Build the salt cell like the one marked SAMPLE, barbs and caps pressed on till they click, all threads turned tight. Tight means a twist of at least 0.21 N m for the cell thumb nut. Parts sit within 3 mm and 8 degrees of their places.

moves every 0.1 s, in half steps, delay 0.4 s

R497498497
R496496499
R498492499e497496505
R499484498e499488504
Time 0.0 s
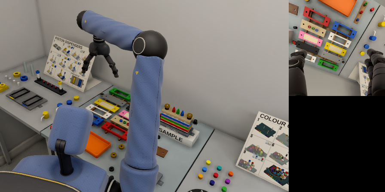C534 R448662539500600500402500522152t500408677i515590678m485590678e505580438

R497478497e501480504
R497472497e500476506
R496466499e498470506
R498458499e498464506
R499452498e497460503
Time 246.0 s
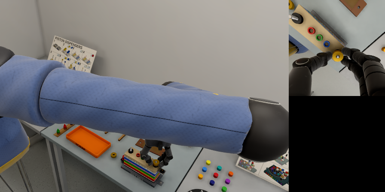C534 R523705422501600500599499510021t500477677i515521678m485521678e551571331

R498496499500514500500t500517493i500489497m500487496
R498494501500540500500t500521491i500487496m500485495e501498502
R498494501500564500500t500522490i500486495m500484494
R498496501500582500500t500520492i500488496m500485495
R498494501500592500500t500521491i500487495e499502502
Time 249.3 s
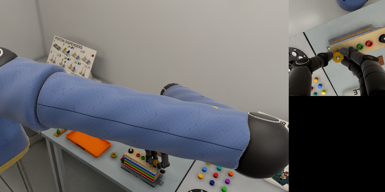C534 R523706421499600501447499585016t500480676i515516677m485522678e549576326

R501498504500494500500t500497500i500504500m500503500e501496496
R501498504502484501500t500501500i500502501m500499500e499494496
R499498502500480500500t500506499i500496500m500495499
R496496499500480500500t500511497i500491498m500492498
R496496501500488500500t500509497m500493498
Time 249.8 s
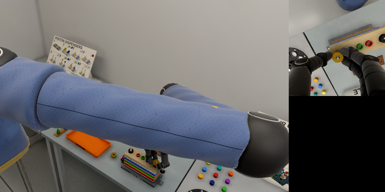C534 R523706422499600501447499585021t500477676i515518677m485524678e549576327

R498496501500494500500t500510496i500490496m500494498
R498496501t500509497i500491497m500496499
Rt500510496i500490496m500495498
Rt500511496i500489496m500494498
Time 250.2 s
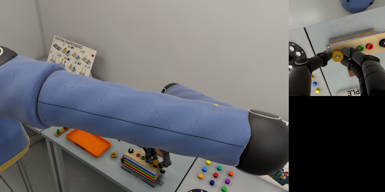C534 R524706422499600501436498577019t500478677i515520678m485520677e550575327

hold
R498496501501506498500t500515494i500487495m500492497
R496496501501536498500t500524489i500479491m500484494
R496496501500570500500t500528486i500476489m500481492
R496496501500586500500t500529486i500476490m500480492e500502494
R496496501500584500500
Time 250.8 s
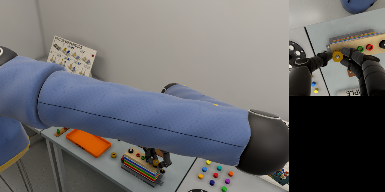C534 R524706422498600501435498576019t500478676i515519678m485520677e550575327

R499496502500556500500i500479491
Ri500483492m500478491
R504496501501506498500
hold
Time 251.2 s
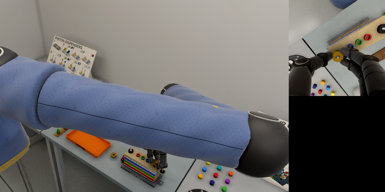C534 R523706422499600501471499596016t500479676i515516677m485520677e550576327

hold
Rt500522491i500488495m500482494
Rt500508497i500496498m500494498
Rt500499500i500501500m500501500
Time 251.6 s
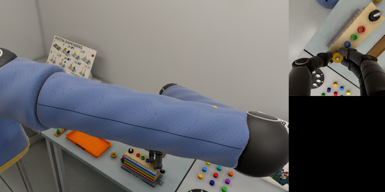C534 R523706422500600501495499600015t500479676i515513676m485521677e549576327

Rt500498500i500502500m500502500
Rt500497500i500503500m500503500
Rt500497500i500504500m500504500
Rt500495500i500511501m500504500
Ri500511501m500502500
Rt500498500i500510501
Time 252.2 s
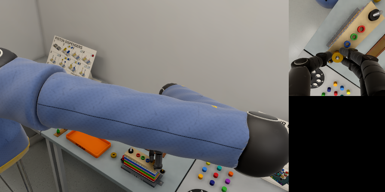C534 R523706422500600501495499600020t500476676i515515677m485523678e549576327

Ri500503500
hold
R496496501500496500500
R498494499500492500500i500499500
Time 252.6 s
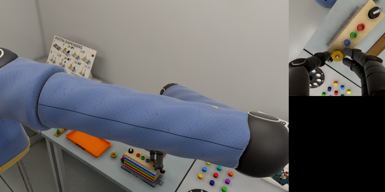C534 R524706422500600502496498600032t500471676i515526678m485527678e549576327

R498494499500490500500
R498494499500492500500
R496494499
R496496499500498500500
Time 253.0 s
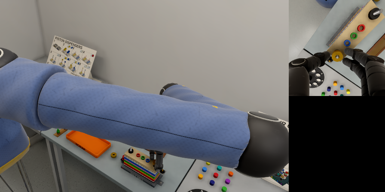C534 R523706422500600502494498600033t500471676i515528678m485527678e550576327

hold
hold
R498476501
R493454502500496500500t500495500i500505500m500506500
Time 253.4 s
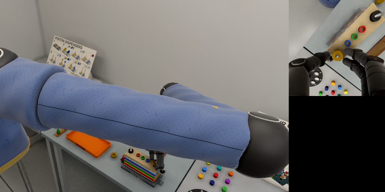C534 R523705422500600501489498599033t500471676i515527678m485527678e549576326

R473440516500472500500e502480507
R451436528500446500500e507478529
R435450541500426500500e513484553
R427472547500416500500e513490568
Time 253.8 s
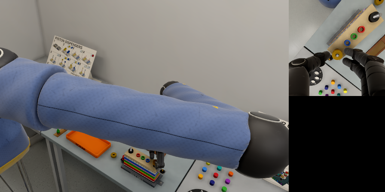C534 R523702422500600502489498599033t500471676i515527678m485527678e549576326

R427488547500412500500e512494580
R430498544500414500500e510498579
R431506540500414500500e508502579
R433510540500414500500
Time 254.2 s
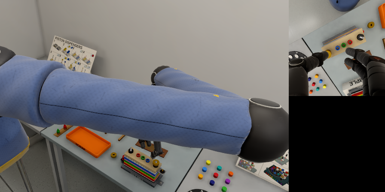C534 R513692429499600502449498586043t500466676i515532678m485532678e551572332

R436518539500414500500
R435522541500412500500e500510585
R438532539500414500500e498514586
R440540540502412501500
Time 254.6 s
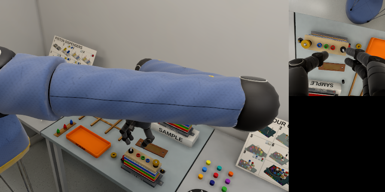C534 R499692438499600501407499538043t500466676i515532678m485532678e553570351

R443552534499414502500e492532577
R446560531501416502500e486530577
R456572525502430501500e484540566
R466578518502446501500
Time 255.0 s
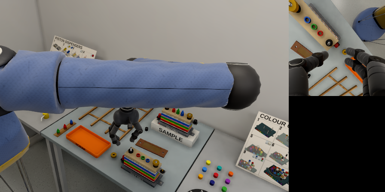C534 R486699447499600499403499474043t500466676i515532678m485532678e553572372

R479568509502470501500
R491546504
R496524499
hold
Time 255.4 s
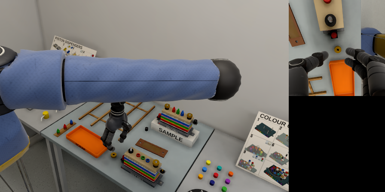C534 R476713454499600498433498426043t500466676i515532678m485532678e550579390

hold
hold
R498508501
R498520499
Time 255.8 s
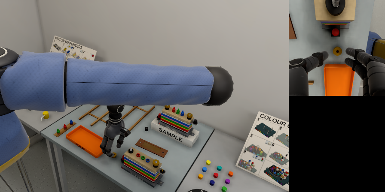C534 R475722455499600498439498421043t500466676i515532678m485532678e548587395

R496530499
R496532499
R496526499
R498516499
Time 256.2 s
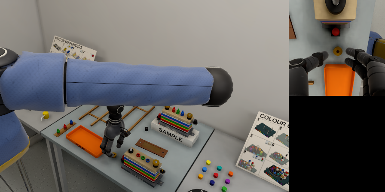C534 R475724455498600499439498421043t500466676i515532678m485532678e548588394

R496506499
hold
hold
R498498499t500504500i500496500m500496500
